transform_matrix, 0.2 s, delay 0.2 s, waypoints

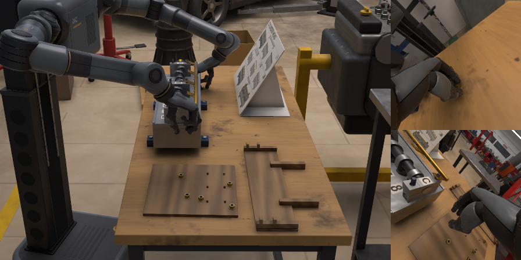R 541 -241 142, 0 0 -100, 83 56 0, 21, tips 17 28 124, 25 65 125, 6 65 125, -13 40 67. L 452 418 18, 0 0 -100, 93 38 0, 13, tips 17 -32 124, 25 -62 125, 6 -61 125, -13 -40 66. Base. Camera 927 -1641 865, -21 87 -45, 97 24 0
right matrix: -0.557 0.830 -0.002 0.541 0.830 0.557 0.003 -0.241 0.004 0.000 -1.000 0.142; gripper: 0.021; thumb: 0.017 0.028 0.124; index: 0.025 0.065 0.125; middle: 0.006 0.065 0.125; ring: -0.013 0.040 0.067
left matrix: -0.376 0.927 0.004 0.452 0.927 0.376 -0.001 0.418 -0.003 0.003 -1.000 0.018; gripper: 0.013; thumb: 0.017 -0.032 0.124; index: 0.025 -0.062 0.125; middle: 0.006 -0.061 0.125; ring: -0.013 -0.040 0.066
base: 0.000 0.000 0.000

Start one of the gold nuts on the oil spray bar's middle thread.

right matrix: -0.557 0.830 0.005 0.541 0.830 0.557 0.005 -0.240 0.001 0.007 -1.000 0.142; thumb: 0.017 0.028 0.123; middle: 0.006 0.066 0.125; ring: -0.014 0.041 0.067
left matrix: -0.376 0.927 0.004 0.452 0.927 0.376 -0.001 0.419 -0.003 0.003 -1.000 0.016; gripper: 0.000; thumb: 0.019 -0.053 0.117; index: 0.024 -0.050 0.122; middle: 0.006 -0.050 0.121; ring: -0.013 -0.040 0.063
base: 0.000 0.000 0.001
